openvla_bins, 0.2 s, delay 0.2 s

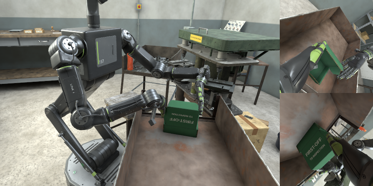R 188 85 949, 92 18 34, -37 12 92, 31, tips 56 104 74, 27 143 97, 3 156 99, -18 144 98, -40 123 85. L 263 35 1023, -90 41 -16, -44 -76 47, 30, tips 55 -104 75, 26 -143 97, 5 -155 101, -18 -145 97, -40 -123 85. Base. Camera 1253, 2 -91 -41

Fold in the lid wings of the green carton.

128 128 128 128 128 128 76 128 128 128 128 126 129 128 127 129 128 128 128 128 128 128 128 128 128 128 128 128 77 128 128 128 128 128 128 128 129 129 128 128 128 128 128 128 128 128 128
